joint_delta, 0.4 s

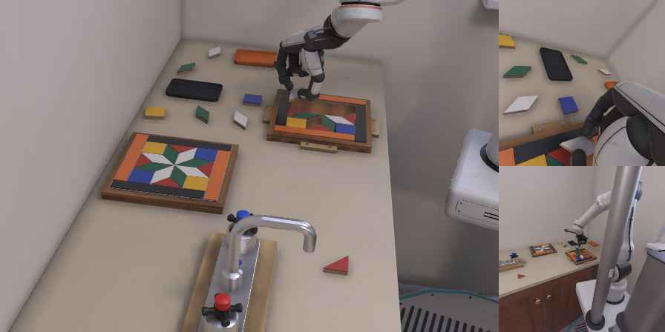R joints -16 2 125 -61 41 74, 575 57 60, 1 0 -100, 85 -52 1, 12, tips 24 42 155, 25 88 156, 9 64 89, -14 61 80, -31 59 73. Torso joints 495. Base. Camera 167 1438 768, 29 -79 -54, -92 -39 7

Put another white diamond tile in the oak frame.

R426459577467520580488t501510496i501491496m500500500r500500500l501500500 B500500500
